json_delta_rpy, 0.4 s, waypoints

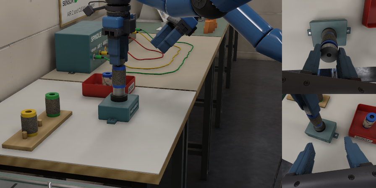R 428 -294 190, 67 22 -71, 31 -95 0, 62. L 542 -213 167, 0 0 -100, -42 -91 0, 34. Camera 410 1070 490, 5 -95 -32, -100 -5 0

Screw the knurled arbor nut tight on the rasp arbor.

{"right": {"position": {"x": 0.3, "y": -0.8, "z": -0.4}, "rotation": {"roll": -0.4, "pitch": 0.2, "yaw": 0.6}}, "left": {"position": {"x": -0.3, "y": -1.1, "z": -3.3}, "rotation": {"roll": 0.0, "pitch": 0.0, "yaw": -5.5}, "grip": 0.48}}
